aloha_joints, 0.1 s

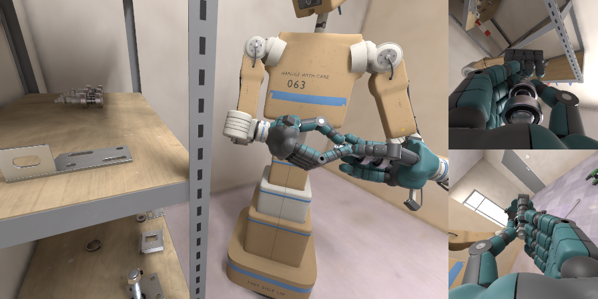R joints 20 -1 98 84 -92 77, 458 68 452, -9 99 -11, 63 -3 -78, 16, tips 0 -28 180, 43 14 184, 14 14 184, -14 14 184, -43 14 184. L joints 7 27 98 120 -77 157, 451 123 449, 11 -99 9, 81 14 57, 17, tips 0 25 177, 43 -18 184, 14 -18 184, -14 -18 184, -43 -18 184. Torso joints 515. Camera 1021 -76 648, -88 -25 -40, -30 95 7
[0.118, 0.478, 1.714, 2.102, -1.349, 2.732, 0.11, 0.000, 0.025, 0.177, 0.043, -0.018, 0.184, 0.014, -0.018, 0.184, -0.014, -0.018, 0.184, -0.043, -0.018, 0.184, 0.350, -0.009, 1.712, 1.474, -1.599, 1.350, 0.10, 0.000, -0.028, 0.180, 0.043, 0.014, 0.184, 0.014, 0.014, 0.184, -0.014, 0.014, 0.184, -0.043, 0.014, 0.184, 0.515]

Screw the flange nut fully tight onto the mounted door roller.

[0.119, 0.481, 1.719, 2.098, -1.346, 2.738, 0.01, 0.000, 0.011, 0.173, 0.043, -0.009, 0.181, 0.014, -0.010, 0.181, -0.014, -0.010, 0.181, -0.043, -0.009, 0.181, 0.353, -0.006, 1.708, 1.478, -1.602, 1.548, 0.01, 0.000, -0.020, 0.178, 0.043, 0.010, 0.182, 0.014, 0.009, 0.182, -0.014, 0.009, 0.182, -0.043, 0.010, 0.182, 0.515]
